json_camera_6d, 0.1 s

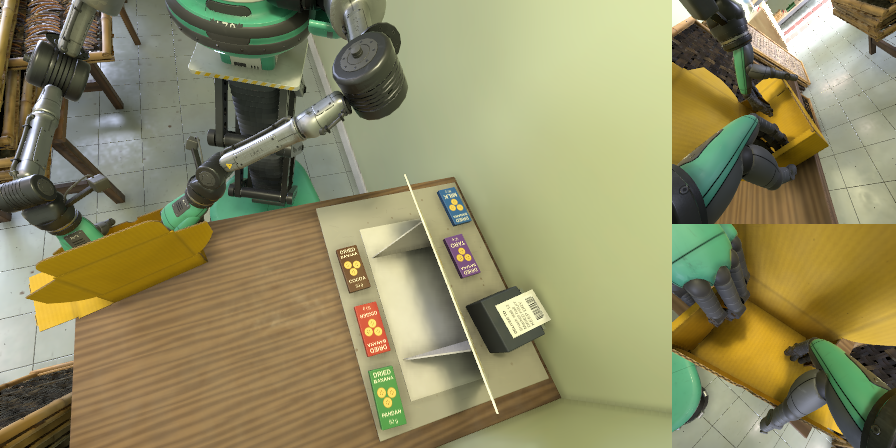R -502 48 716, -16 6 98, 43 90 1, 96, tips 15 -11 123, 21 105 124, 4 103 126, -12 106 122, -31 103 103. L -351 6 738, -12 40 91, 87 -40 29, 23, tips 15 -28 125, 21 -66 125, 4 -67 125, -12 -66 122, -27 -68 109. Base. Camera 1606, 12 -41 -91
{"right": {"position": [-0.502, 0.048, 0.716], "rotation": [0.890, -0.422, 0.172, 0.426, 0.905, 0.015], "gripper": 0.096, "thumb": [0.015, -0.011, 0.123], "index": [0.021, 0.105, 0.124], "middle": [0.004, 0.103, 0.126], "ring": [-0.012, 0.106, 0.122], "little": [-0.031, 0.103, 0.103]}, "left": {"position": [-0.351, 0.006, 0.738], "rotation": [-0.482, -0.822, 0.303, 0.868, -0.401, 0.294], "gripper": 0.023, "thumb": [0.015, -0.028, 0.125], "index": [0.021, -0.066, 0.125], "middle": [0.004, -0.067, 0.125], "ring": [-0.012, -0.066, 0.122], "little": [-0.027, -0.068, 0.109]}, "base": [0.000, 0.000, 0.000]}

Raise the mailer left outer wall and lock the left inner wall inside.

{"right": {"position": [-0.503, 0.052, 0.725], "rotation": [0.892, -0.425, 0.156, 0.424, 0.905, 0.042], "gripper": 0.096, "thumb": [0.015, -0.012, 0.123], "index": [0.021, 0.106, 0.124], "middle": [0.002, 0.127, 0.120], "ring": [-0.016, 0.105, 0.123], "little": [-0.022, 0.105, 0.102]}, "left": {"position": [-0.352, 0.010, 0.742], "rotation": [-0.484, -0.822, 0.301, 0.867, -0.402, 0.294], "gripper": 0.015, "thumb": [0.015, -0.033, 0.125], "index": [0.021, -0.061, 0.125], "middle": [0.004, -0.063, 0.125], "ring": [-0.012, -0.060, 0.122], "little": [-0.027, -0.063, 0.109]}, "base": [0.000, 0.000, 0.000]}
